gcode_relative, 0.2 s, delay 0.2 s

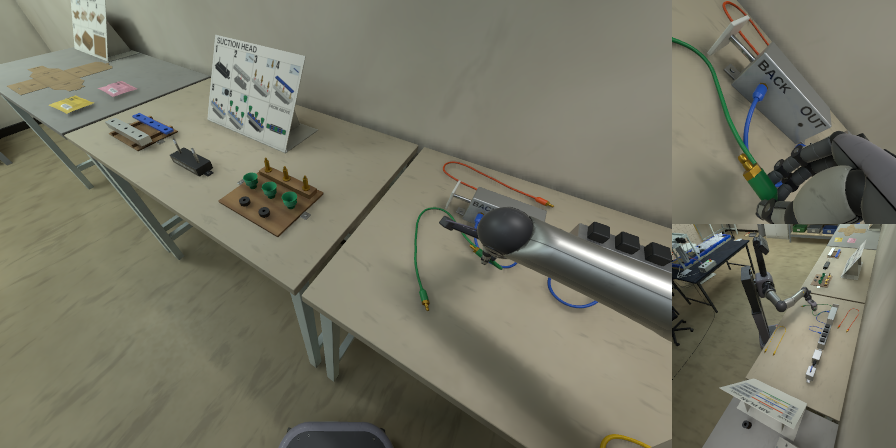R 448 -325 915, 0 -6 -100, 64 -77 5, 9, tips 12 28 105, 20 52 105, 5 47 105, -8 36 47. Base. Head 0 49. Camera 129 -2 1385, 66 0 -75, 0 -100 0

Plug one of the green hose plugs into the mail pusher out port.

G91 G1 X5.5 Y-14.2 Z-0.1 A0.3 B0.1 C-10.8 S0.0
